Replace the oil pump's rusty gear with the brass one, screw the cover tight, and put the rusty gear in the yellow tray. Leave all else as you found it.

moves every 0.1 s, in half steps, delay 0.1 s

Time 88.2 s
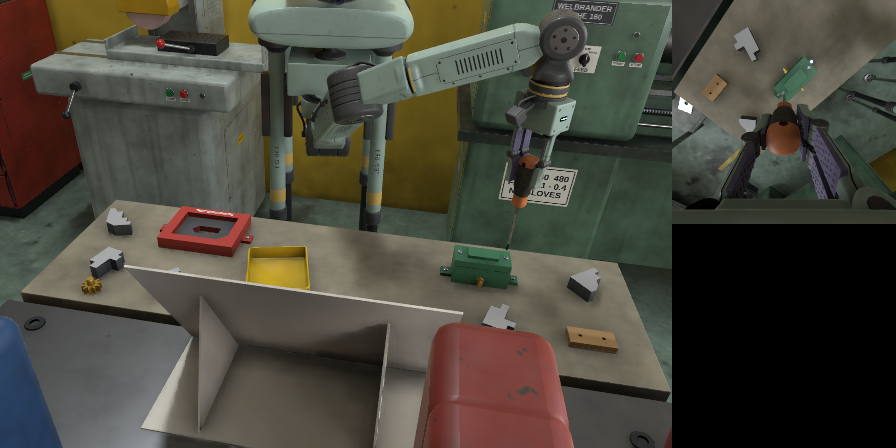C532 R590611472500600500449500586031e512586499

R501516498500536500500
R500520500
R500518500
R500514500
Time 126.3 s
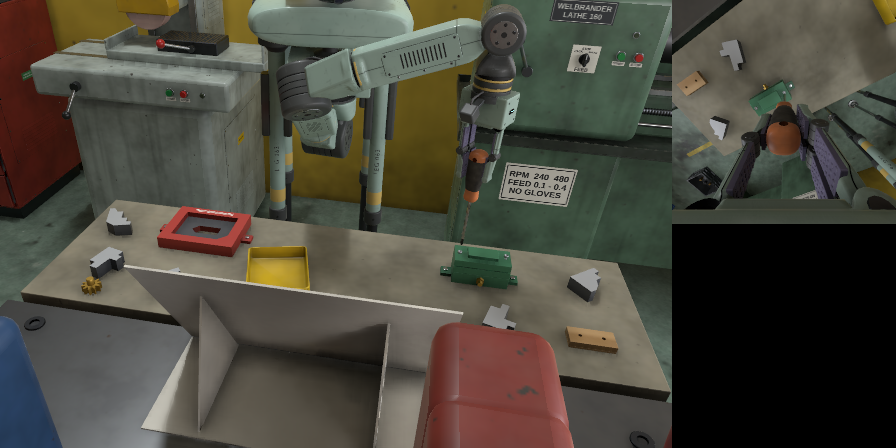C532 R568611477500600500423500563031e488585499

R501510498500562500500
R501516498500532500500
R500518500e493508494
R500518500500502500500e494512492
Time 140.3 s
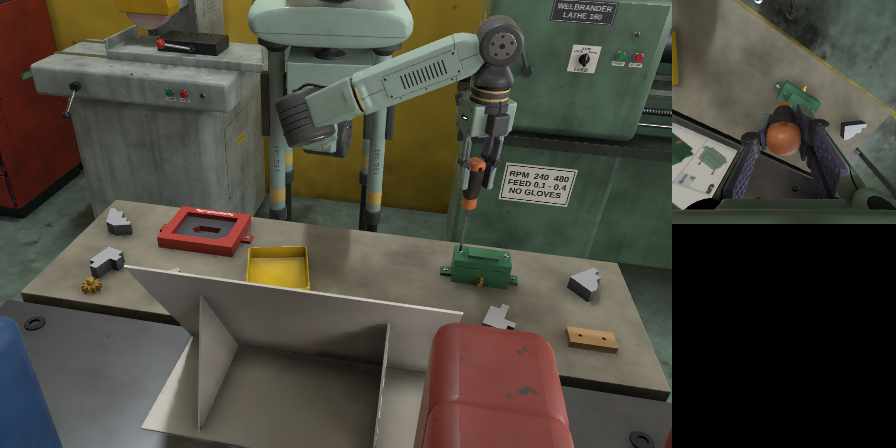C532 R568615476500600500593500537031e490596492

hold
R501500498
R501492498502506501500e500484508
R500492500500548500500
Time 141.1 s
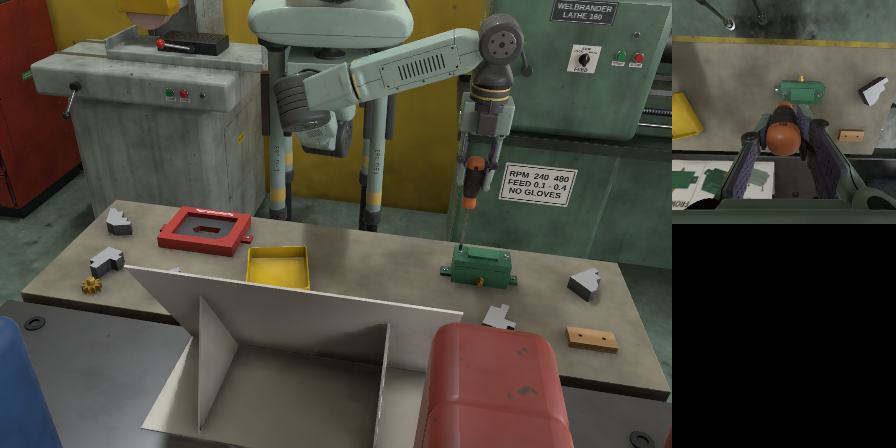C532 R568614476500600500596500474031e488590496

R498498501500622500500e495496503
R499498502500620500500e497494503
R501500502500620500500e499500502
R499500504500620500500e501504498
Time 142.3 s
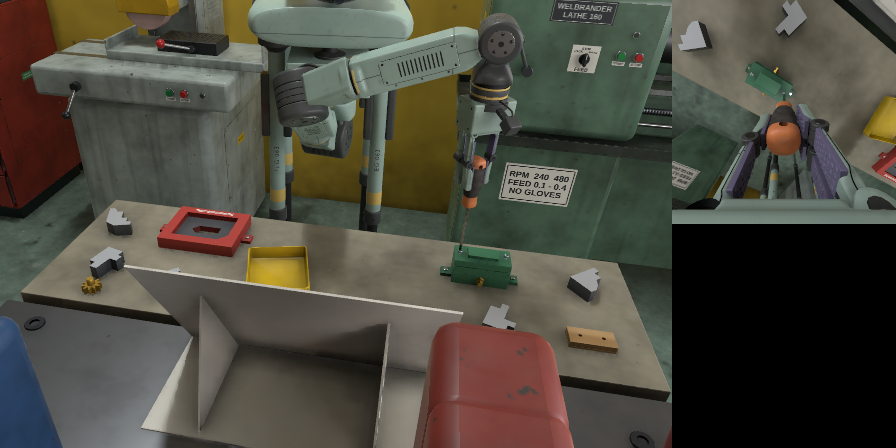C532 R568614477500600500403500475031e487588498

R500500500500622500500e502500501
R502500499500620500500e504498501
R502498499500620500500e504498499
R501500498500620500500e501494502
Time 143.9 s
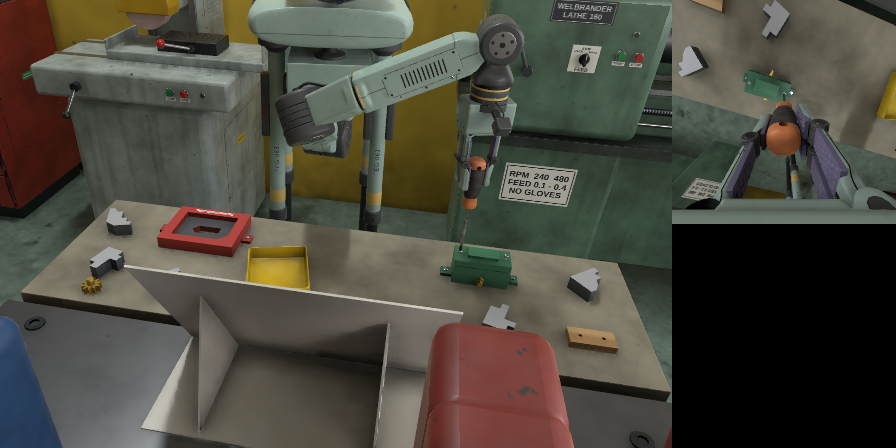C532 R568615477500600500403500475031e489595493

R497508497501378502500e499504498
R499508498499376502500e499504498
R497508497499376502500e498504499
R497508495502376501500e498504499
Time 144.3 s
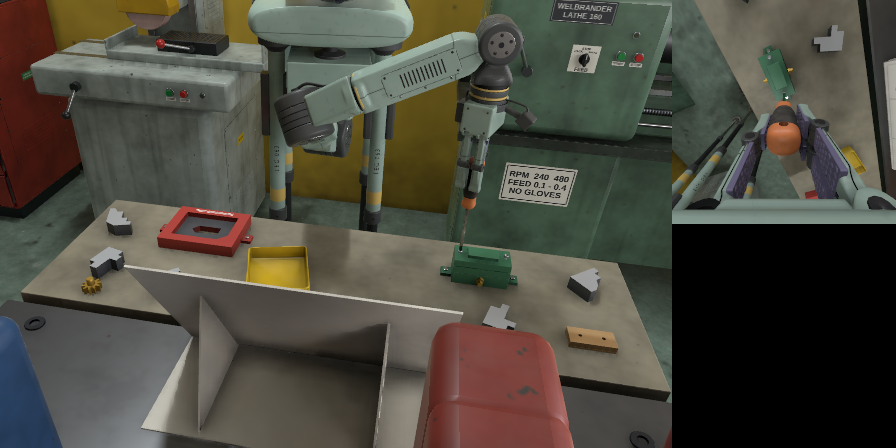C532 R567615477500600499457499410031e489595493

R499508496502378501500e498504499
R499508496499376502500e501502498
R501508496499376502500e501502498
R501508496500376500500e501502498
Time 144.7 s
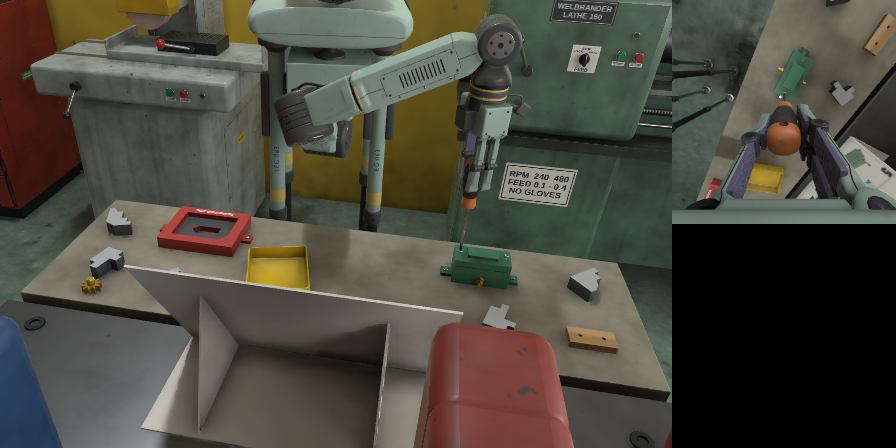C532 R567615476500600500531500405031e489596493

R501508496500376500500e501504498
R501508496500378500500e501504498
R503508497500376500500e501502498
R502508499500376500500e501502498
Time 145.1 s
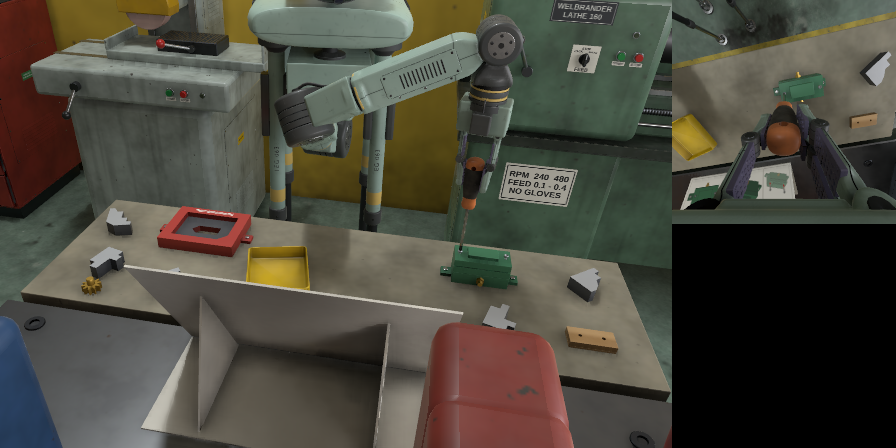C532 R567615476500600500596500473031e489596493

R502508499500382500500e503504497
R502508499500424500500e501504498
hold
hold
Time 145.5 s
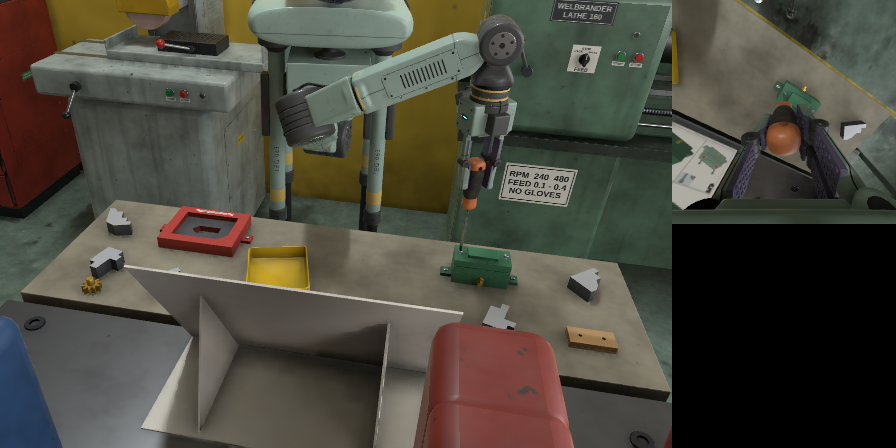C532 R568614476500600500593500537031e490596493

R501508498502498501500
hold
hold
R500500500500498500500
R500492500500506500500e500486506
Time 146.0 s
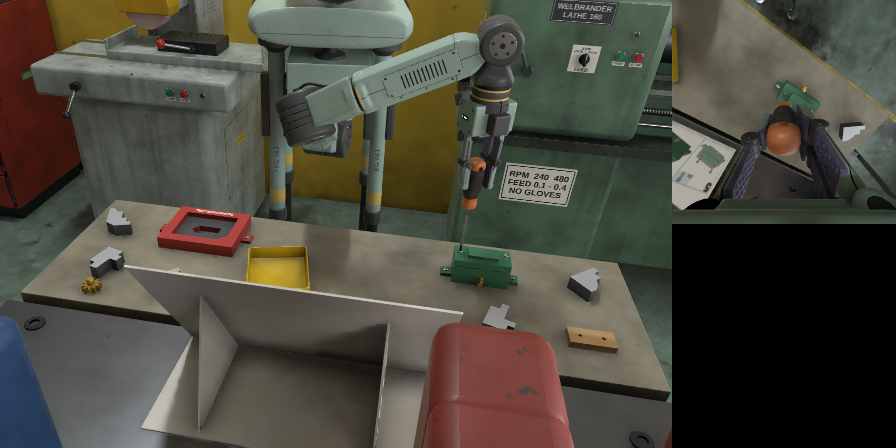C532 R568614476500600500593500538031e490596493

R500492500500546500500e494474515
R498496499500592500500e488466522
R498502501500614500500
R498500501500620500500e490476516
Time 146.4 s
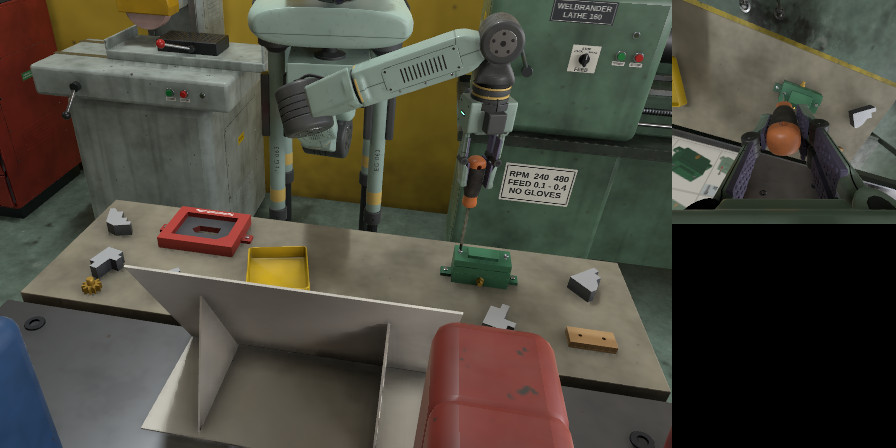C532 R568614476500600500600500505031e489591495

R498500501500622500500e493484511
R498500501500622500500e495498503
R498500501500620500500e498502499
R499500502500622500500e498500499
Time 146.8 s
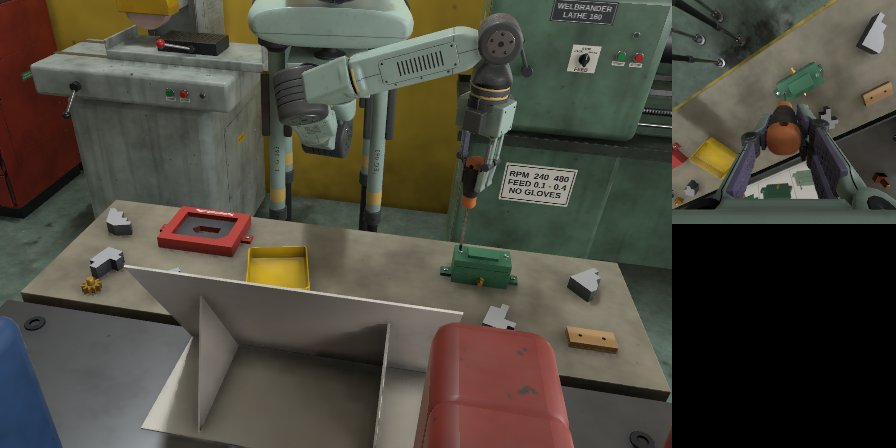C532 R567614476500600500569500428031e487587498

R501498502500622500500e498500499
R501500504500620500500e500500500
R501500502500620500500e500502500
R501500502500622500500e500502500
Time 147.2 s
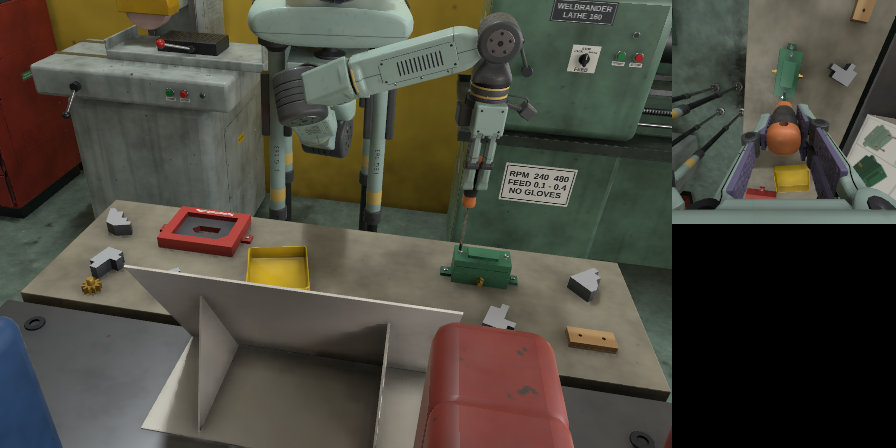C532 R567614476500600500489500401031e487588498

R501498502500620500500e502498501
R502500501500620500500e502500499
R502500501500620500500e502500499
R502500501500620500500e502498501
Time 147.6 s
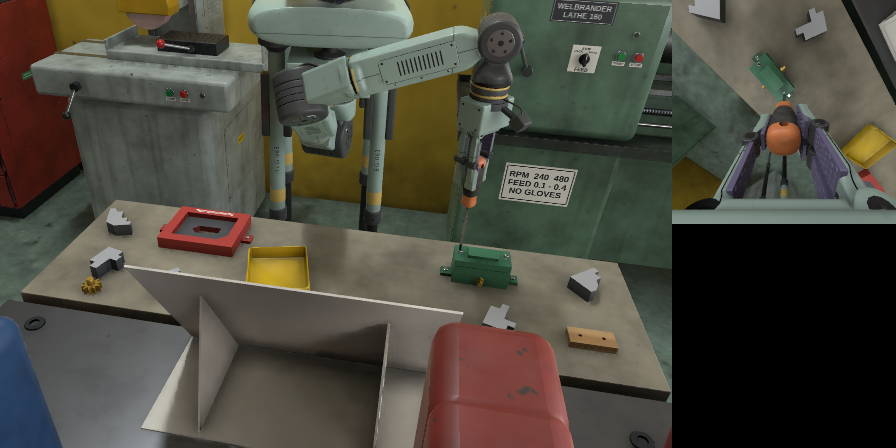C532 R568614477500600500416500446031e487588498

R502500501500620500500e505502497
R502500499500622500500e504498501
R502500499500622500500e504498501
R502498499500620500500e505504497
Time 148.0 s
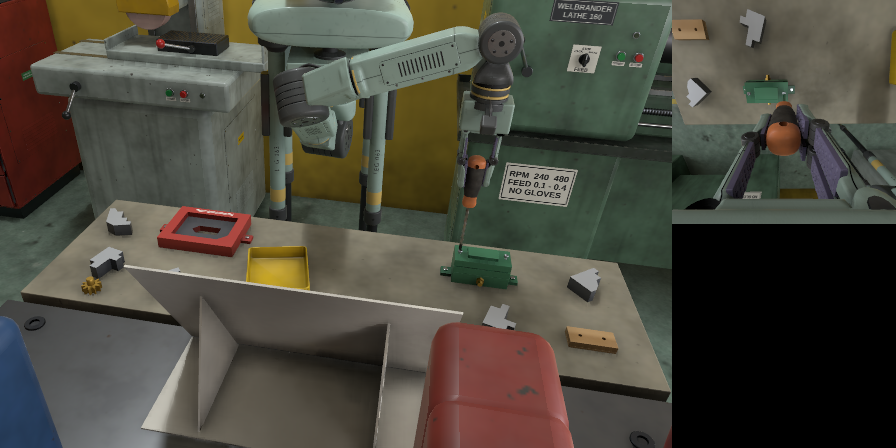C532 R568614477500600500404500530031e487588498

R501500498500622500500e501496502
R501502496500614500500
R501504498500572500500e496484509
R500508500500522500500
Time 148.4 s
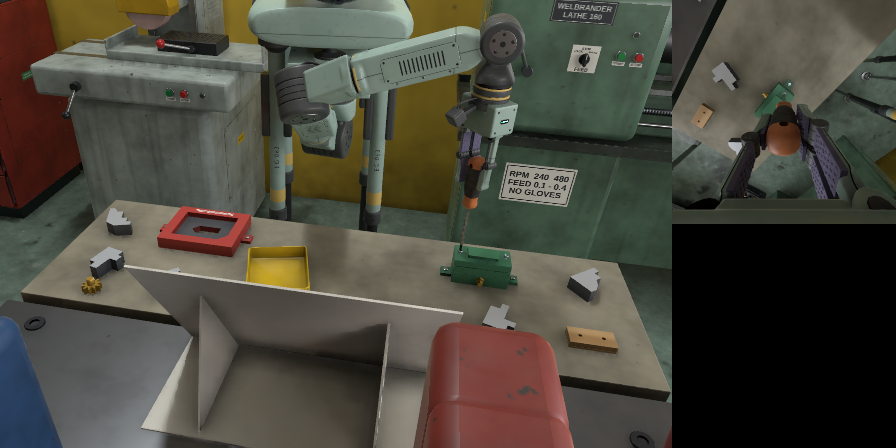C532 R568614476500600500459500591031e487586499

R499510502500456500500
R499506502502406501500
R499506502502382501500
R498506501502380501500
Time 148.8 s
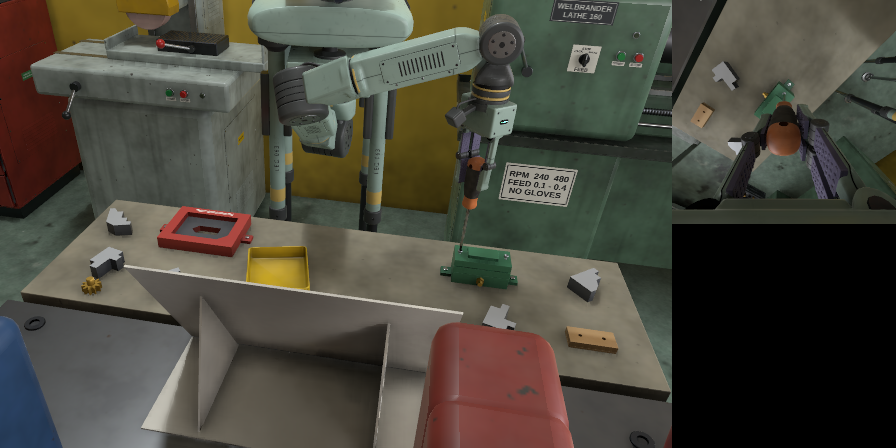C532 R568614477500600499441501581031e488588497

R498506501502380501500
R498506499502378501500e506528485
R496506499502376501500e502516492
R496506499500376500500e499508496
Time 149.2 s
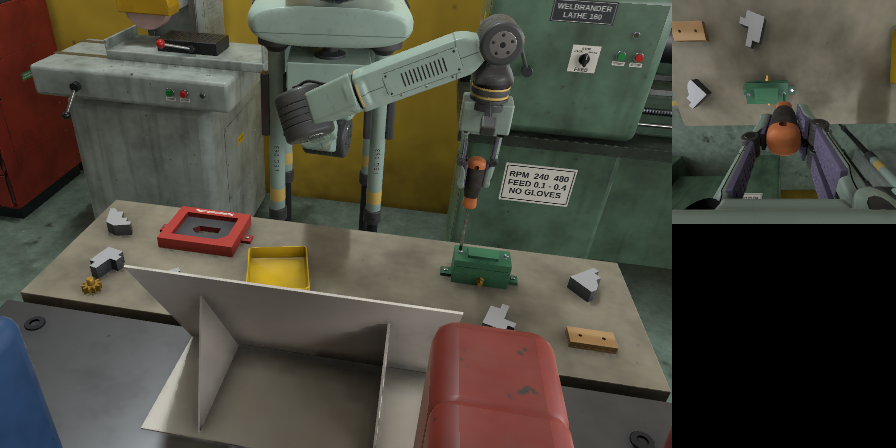C532 R568614477500600500402500519031e489595493

R498506499500376500500e499504498
R499506498499376502500e498502499
R499506498499378502500e498502499
R497506497500376500500e496504499
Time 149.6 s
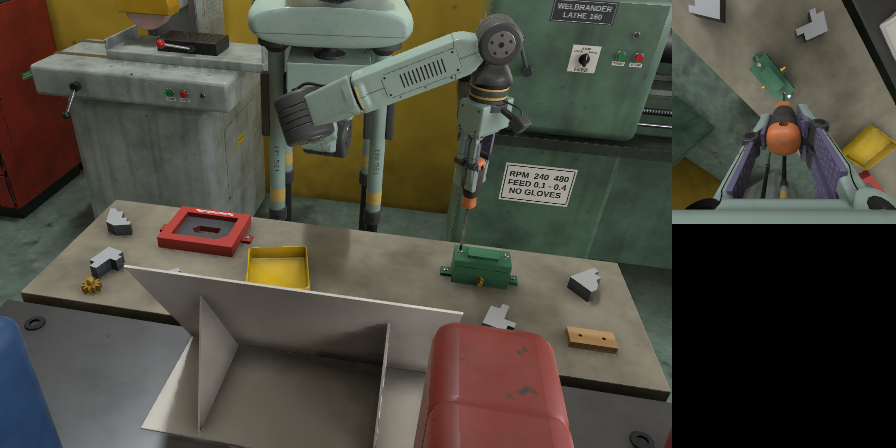C532 R568614477500600500430500429031e489595493

R497506497500376500500e496504499
R499506496500376500500e498502499
R501506496499378502500e501502498
R501506496499376502500e501502498
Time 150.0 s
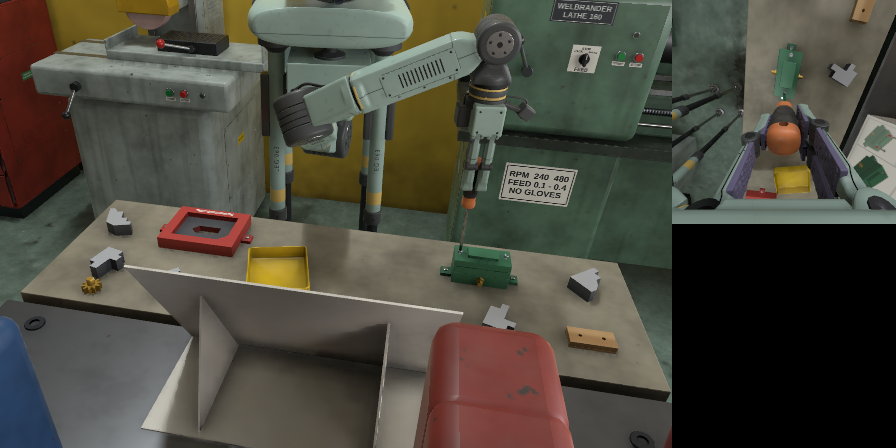C532 R567614477501600499499499400031e489596493

R501506496500378500500e501502498
R501506496502380501500e500502500
R501506496500376500500e501502498
R502506499500376500500e501502498
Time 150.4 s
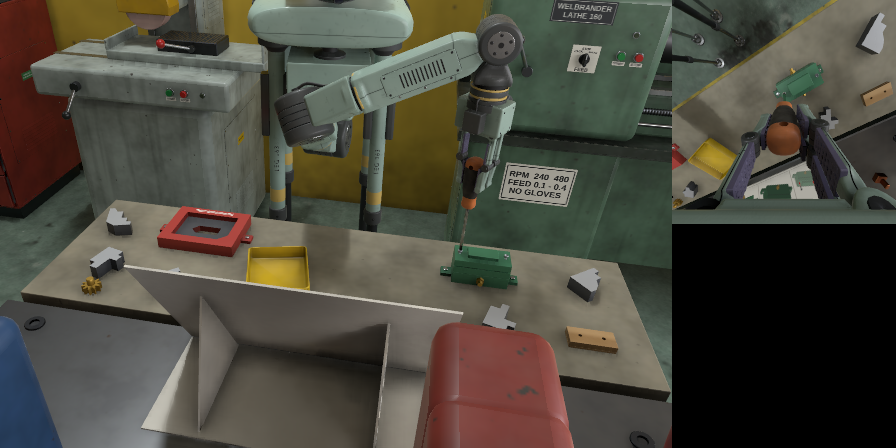C532 R567614476500600500583500444031e489595493

R502506499500376500500e501502498
R502506499500388500500e502502499
R502506499500426500500
R502506499500468500500
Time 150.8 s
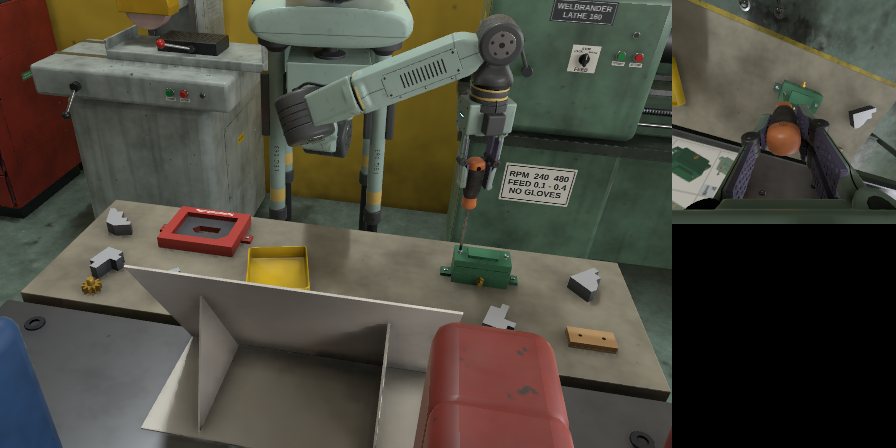C532 R568614476500600500597500526031e489595493

hold
hold
R500498500500500500500e497492505
R500492500500508500500e497484510
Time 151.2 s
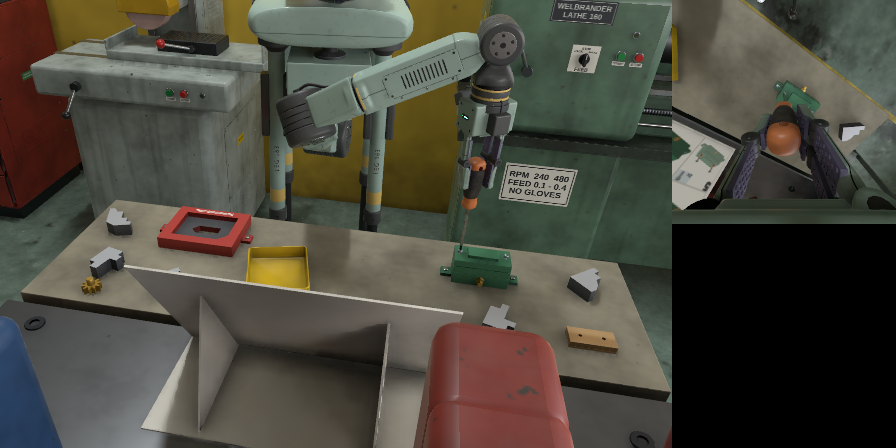C532 R568614476500600500592500538031e490596492

R498492499500548500500e494474515
R498498499500592500500e489468520
R498500499500614500500
R498500501500618500500e490476516
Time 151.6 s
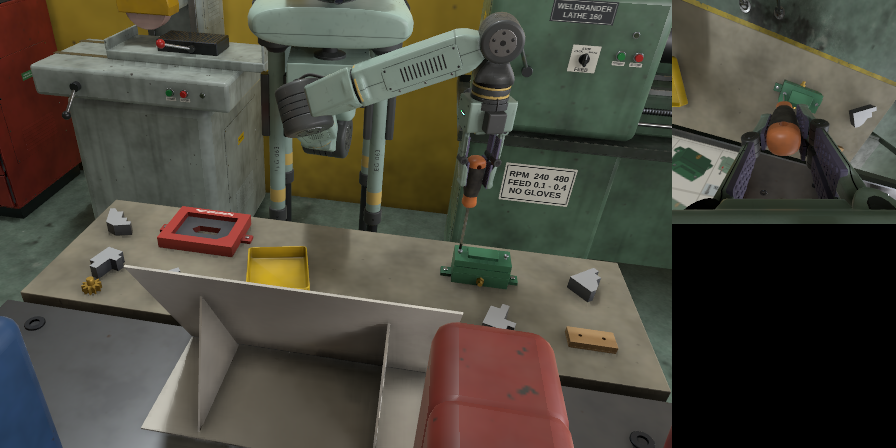C532 R568614476500600500600500505031e489591495

R498498501501622498500e491484512
R498500501501620498500e495498503
R498500501500620500500e498502499
R499500504500620500500e500500500
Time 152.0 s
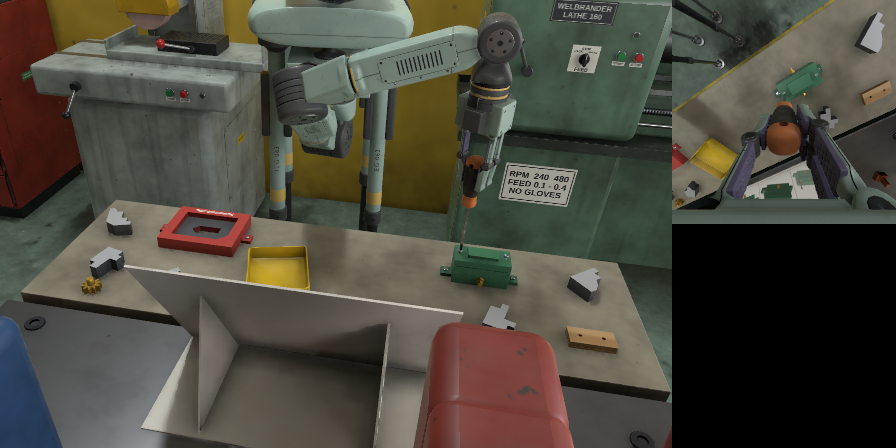C532 R567614476500600500568500427031e487587498

R501500504500622500500e500500500
R501500502500620500500e502500499
R501500502500622500500e502500499
R501500502500620500500e502500499
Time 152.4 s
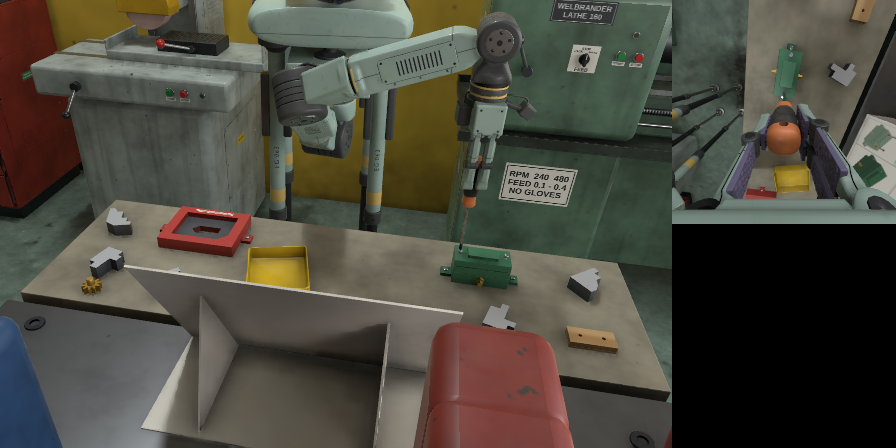C532 R567614476500600500488500401031e487588498

R501500502500618500500e499498502
R502500501500622500500e502500499
R502500501500622500500e502500501
R502500501500622500500e502498501
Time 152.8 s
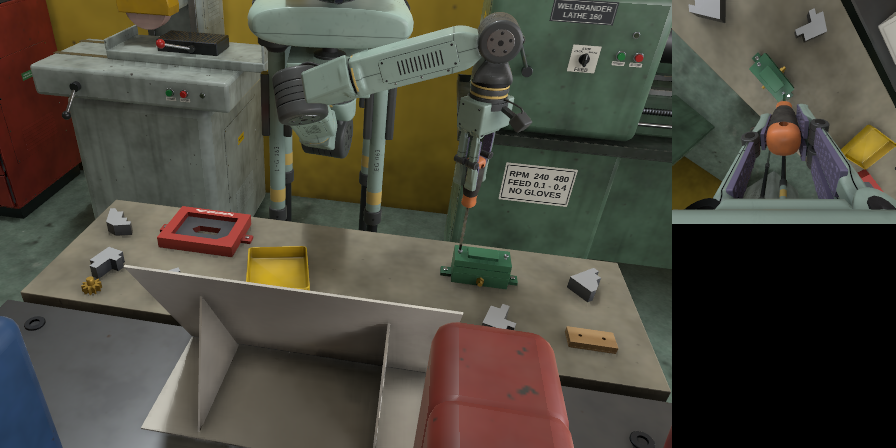C532 R568614477500600500416500446031e487587498

R502498501500620500500e504502499
R502498499500620500500e504498501
R502500499500622500500e502498501
R502500499500622500500e503504497
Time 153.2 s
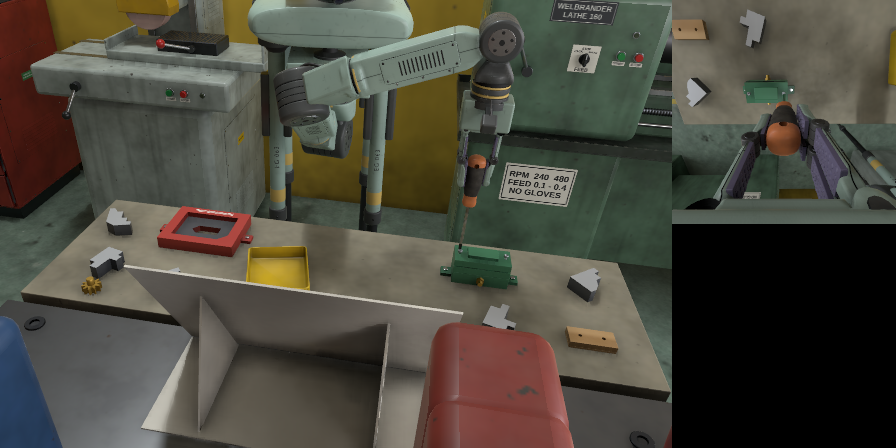C532 R568614477500600500404500529031e488587498

R501500498500620500500e501496502
R501502496500614500500e497484512
R501504498500574500500
R500510500500520500500
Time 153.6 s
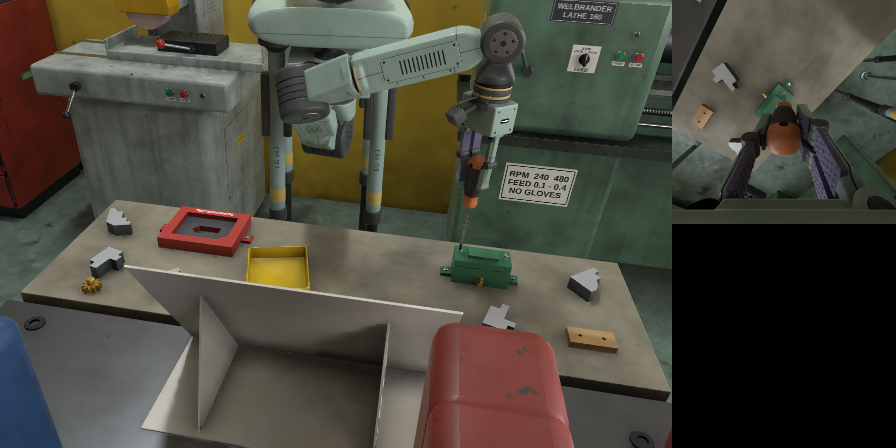C532 R568614476500600500460500592031e488586499

R499508502500456500500
R499506502502406501500
R499506502502382501500e510546470
R498506501502378501500e509538475
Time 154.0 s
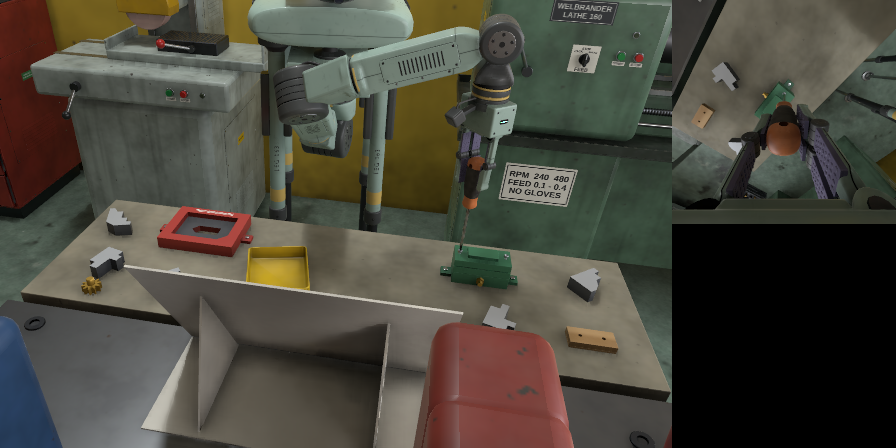C532 R568614477500600499442501582031e487588497

R498506501502378501500
R498506501502378501500e506528483
R498506499502378501500e503518490
R496506499502376501500e499508496
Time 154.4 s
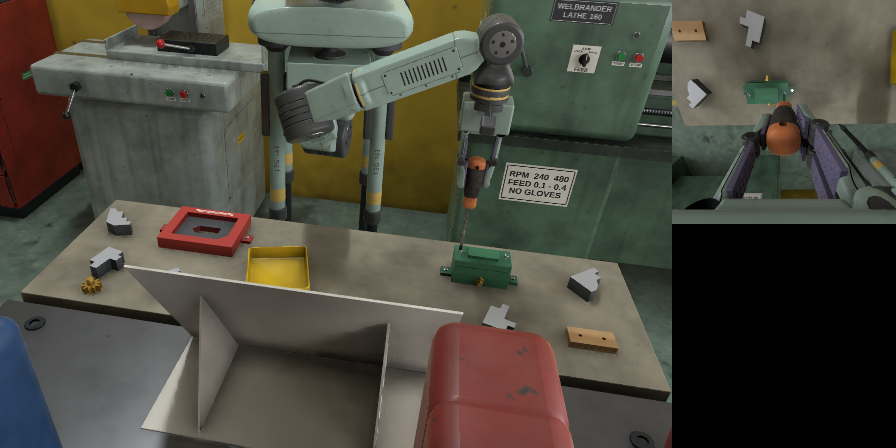C532 R568614477500600500400500509031e489595493

R496506499500376500500e496504499
R498506499499378502500e498504499
R499506498499376502500e500502500
R499506498501378502500e498502499
